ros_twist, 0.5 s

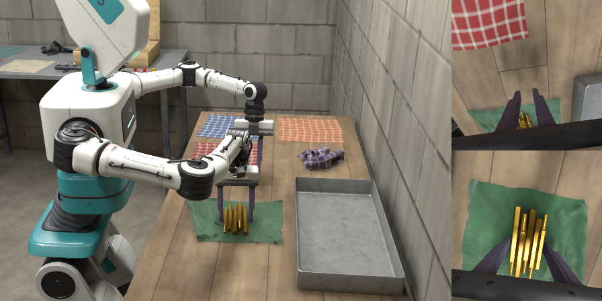R 451 -18 15, 0 0 -100, -100 2 0, 78. L 509 187 77, -3 -25 -97, 100 -9 0, 28. Base. Camera 432 -1441 876, -1 91 -41, 100 1 0

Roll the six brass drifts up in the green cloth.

right_twist: {linear: {x: 0.008, y: 0.001, z: 0.000}, angular: {x: 0.00, y: 0.00, z: 0.00}}
right_gripper: {position: 0.073}
left_twist: {linear: {x: 0.000, y: 0.000, z: 0.000}, angular: {x: 0.00, y: 0.00, z: 0.00}}
left_gripper: {position: 0.028}
cmd_vel: {linear: {x: 0.000, y: 0.000}, angular: {z: 0.000}}
